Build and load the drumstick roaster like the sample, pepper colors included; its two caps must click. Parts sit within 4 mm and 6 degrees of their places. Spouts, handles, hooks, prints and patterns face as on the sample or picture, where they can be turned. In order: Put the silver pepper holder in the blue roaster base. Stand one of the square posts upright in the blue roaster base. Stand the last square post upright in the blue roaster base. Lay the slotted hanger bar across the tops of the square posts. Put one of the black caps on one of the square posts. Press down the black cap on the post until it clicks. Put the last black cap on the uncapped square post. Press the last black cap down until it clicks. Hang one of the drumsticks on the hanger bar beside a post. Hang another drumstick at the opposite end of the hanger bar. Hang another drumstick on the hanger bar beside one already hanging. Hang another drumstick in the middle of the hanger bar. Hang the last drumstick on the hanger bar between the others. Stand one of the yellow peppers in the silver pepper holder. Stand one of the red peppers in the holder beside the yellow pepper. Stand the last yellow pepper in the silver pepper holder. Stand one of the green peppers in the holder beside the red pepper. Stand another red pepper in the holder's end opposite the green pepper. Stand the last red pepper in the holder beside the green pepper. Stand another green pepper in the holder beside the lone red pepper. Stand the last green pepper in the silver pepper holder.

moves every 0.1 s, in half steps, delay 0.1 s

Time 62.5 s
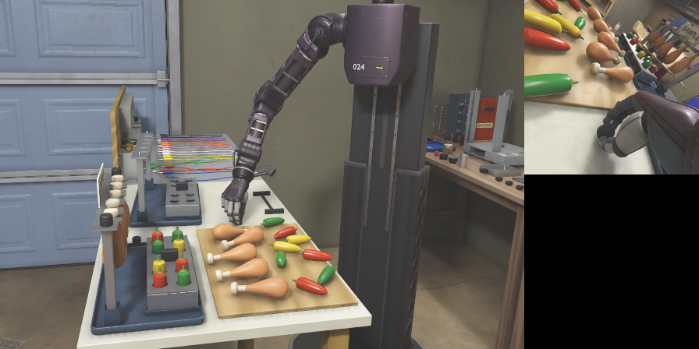C515 R485629595500600500458500409016t513526604i520554605m505554605r491534554l482533549e507553674

Ri498489496m499491496l501500498
Rt502520493m499490496r500500498l501500498
Rr500500498
hold
R502498500t502521492r500500498l500500498
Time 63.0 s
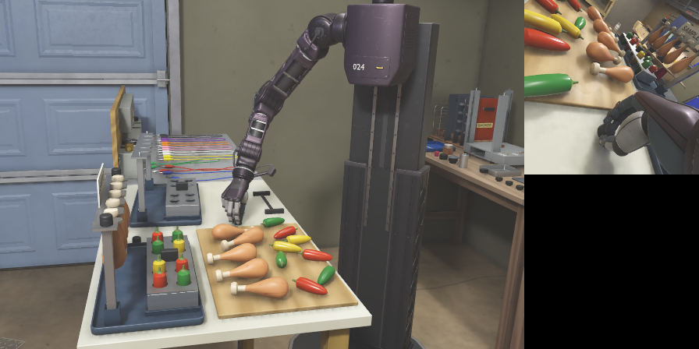C515 R485629595500600500458500409015t513526604i520553605m504553605r492534551l483533546e507553674

R502484500
R500464500t502522491i498488496r500500498l500500498
R494432503500504500500r500501498
R490404510500508500500t502523491m500490496l500501499
R481384518500516500500t503524490i498487495m500489495l500501499
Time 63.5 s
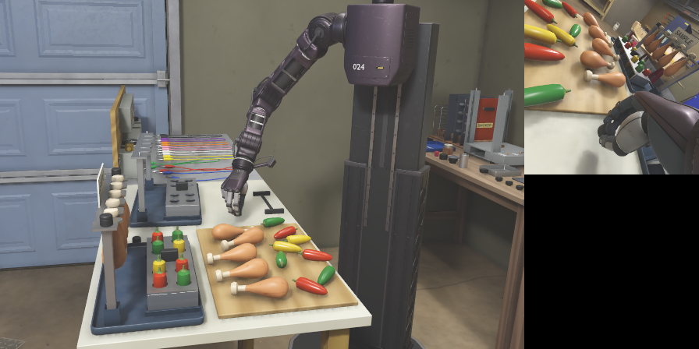C515 R484614596500600500455500411014t512527604i520554605m504553605r492534548l482534544e504548678

R474372525500524500500t503527489i498485495m500488495r500501499
R469368529502530500500t503527488l500501499
R465368531502530500500m500488494
R457374539502530500500m500487494r500501499
R448382549500530500500
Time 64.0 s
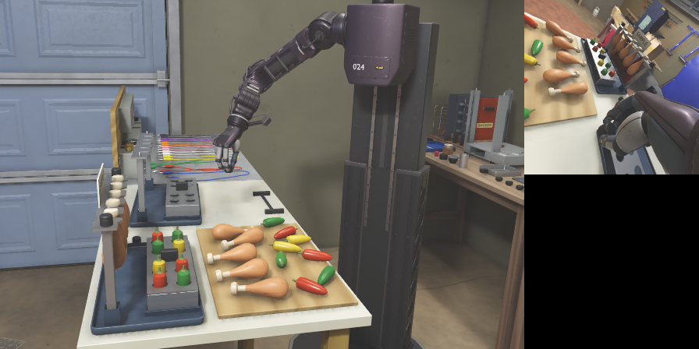C515 R476585604500600500437500422014t512527604i520553605m504553605r492535548l482535543e496531688

R436396559500532500500
R424414570500530500500
R412434581502530500500
R404452590502532500500
R400470593500532502500
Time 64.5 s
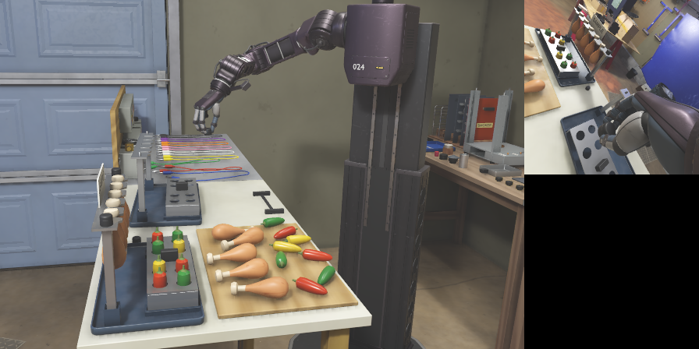C515 R457565621501600500419501441014t512527604i520553605m504553605r492536547l482535543e500520699

R397484596500532502500
R397494596502530502500
R397498596502530500500
R395500598500532502500e491490498
R395502598500532502500
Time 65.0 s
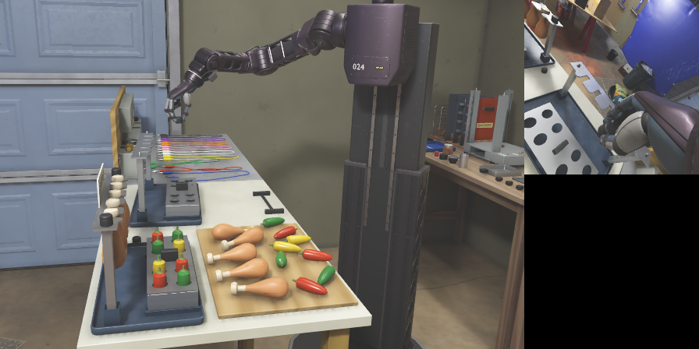C515 R432563645501600500407501464014t512527604i520553605m504553605r492536547l482535543e502521701

R397506598502532502500
R398508595500532502500
R406520590500528502500
R416534580502524502500t504526488i497485494
R442542558502518502500e463482467
